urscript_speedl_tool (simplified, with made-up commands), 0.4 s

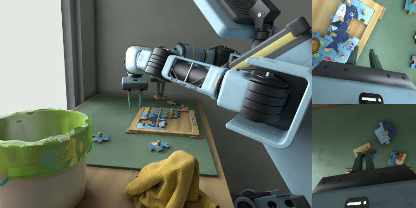R 34 269 1209, -2 97 25, 100 1 6, 11. L -77 278 976, 8 91 -40, -98 1 -18, 33. Base. Camera 348, 1 26 96, 100 -4 0

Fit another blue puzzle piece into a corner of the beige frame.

right: speedl(in_tool([-0.134, 0.104, -0.033, -0.42, 0.03, 1.75]), a=5)
right: rq_move(254)
left: speedl(in_tool([0.017, 0.205, 0.007, -0.76, -0.01, 1.70]), a=5)
left: rq_move(180)
set_base([0.000, 0.000, 0.000])
